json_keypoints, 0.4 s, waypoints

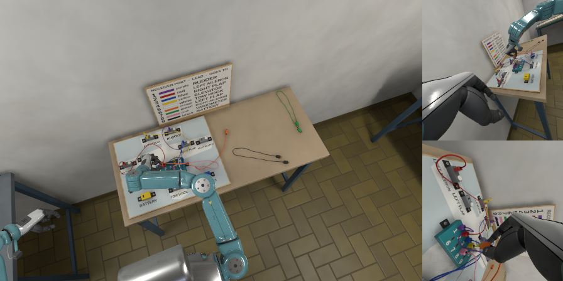R 603 -70 158, 0 -57 -82, 100 1 -1, 4, tips 16 33 124, 16 60 126, 7 45 65. L 475 392 242, -4 -31 -95, -75 64 -18, 14, tips 15 -26 124, 15 -68 126, 7 -43 74. Base. Camera 95 -175 1356, 41 -13 -90, -33 -94 -2
{"right": {"points": [603.3, -1.9, 256.6, 591.1, -69.9, 157.8, 615.2, -69.8, 157.7], "thumb": [16.0, 33.0, 124.2], "index": [15.5, 59.6, 125.9], "middle": [6.8, 44.8, 64.8]}, "left": {"points": [479.7, 429.1, 356.1, 462.0, 402.8, 239.1, 487.6, 380.9, 245.2], "thumb": [14.9, -26.3, 124.1], "index": [15.2, -67.6, 125.6], "middle": [6.6, -43.4, 73.8]}, "base": [0.0, 0.0, 0.000]}

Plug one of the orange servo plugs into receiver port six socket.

{"right": {"points": [603.3, -2.9, 256.8, 593.2, -70.8, 157.9, 613.2, -70.7, 157.8], "thumb": [16.9, 40.4, 122.4], "index": [16.6, 53.0, 123.7], "middle": [6.8, 44.8, 65.0]}, "left": {"points": [480.2, 427.6, 356.6, 462.5, 401.5, 239.5, 488.2, 379.5, 245.6], "thumb": [15.0, -27.1, 124.9], "index": [15.1, -67.8, 125.6]}}
